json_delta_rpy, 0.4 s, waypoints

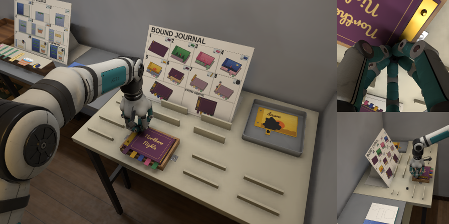R 597 400 51, 0 0 -100, 4 100 0, 14, tips 0 -14 145, 13 -7 146, 9 14 146, -9 11 146, -12 -4 146. Base. Camera 346 -121 703, 41 56 -72, 78 -62 -3

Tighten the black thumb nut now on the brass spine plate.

{"arm": {"position": {"x": -0.9, "y": 0.1, "z": 0.2}, "rotation": {"roll": -0.1, "pitch": -0.1, "yaw": -48.3}, "grip": 0.00, "thumb": {"thumb_x": 0.0, "thumb_y": 5.0, "thumb_z": -2.0}, "index": {"index_x": -6.0, "index_y": 10.0, "index_z": -4.0}, "middle": {"middle_x": -5.0, "middle_y": -8.9, "middle_z": -5.1}, "ring": {"ring_x": 5.3, "ring_y": -6.3, "ring_z": -3.9}, "little": {"little_x": 7.0, "little_y": 0.0, "little_z": -3.0}}}
